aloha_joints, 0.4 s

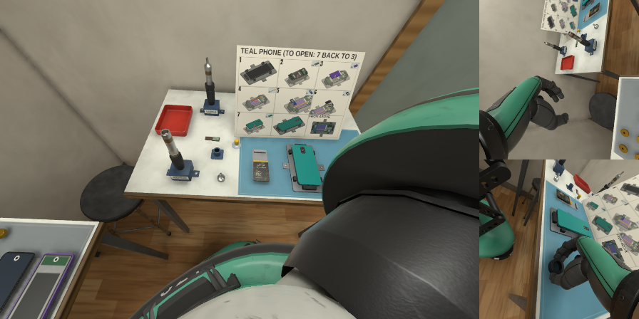R joints -44 11 71 111 87 -92 -83, 88 -509 817, 0 1 -100, 85 53 0, 30, tips 15 22 125, 24 67 125, 6 68 126, -10 41 66, -21 39 59. L joints 54 87 -29 114 111 -68 -58, 458 310 1115, 41 10 -91, -24 97 -1, 32, tips 15 -23 124, 24 -70 125, 6 -71 125, -10 -40 66, -21 -39 59. Torso joints 268. Base. Head -32 51. Camera 106 -40 1310, 45 -33 -83, -53 -85 5
[0.948, 1.520, -0.500, 1.995, 1.945, -1.178, -1.009, 0.34, 0.015, -0.023, 0.124, 0.024, -0.070, 0.125, 0.006, -0.071, 0.125, -0.010, -0.040, 0.066, -0.021, -0.039, 0.059, -0.764, 0.184, 1.235, 1.941, 1.513, -1.613, -1.441, 0.32, 0.015, 0.022, 0.125, 0.024, 0.067, 0.125, 0.006, 0.068, 0.126, -0.010, 0.041, 0.066, -0.021, 0.039, 0.059, 0.268, 0.000, 0.000, 0.000, -0.557, 0.891]

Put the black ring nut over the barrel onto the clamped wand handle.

[0.948, 1.520, -0.501, 1.995, 1.945, -1.178, -1.010, 0.34, 0.015, -0.023, 0.124, 0.024, -0.071, 0.125, 0.006, -0.071, 0.125, -0.010, -0.041, 0.065, -0.021, -0.039, 0.059, -0.766, 0.183, 1.239, 1.959, 1.517, -1.617, -1.424, 0.15, 0.016, 0.032, 0.123, 0.024, 0.065, 0.124, 0.006, 0.064, 0.124, -0.010, 0.041, 0.063, -0.021, 0.039, 0.056, 0.268, 0.000, 0.000, 0.000, -0.557, 0.890]
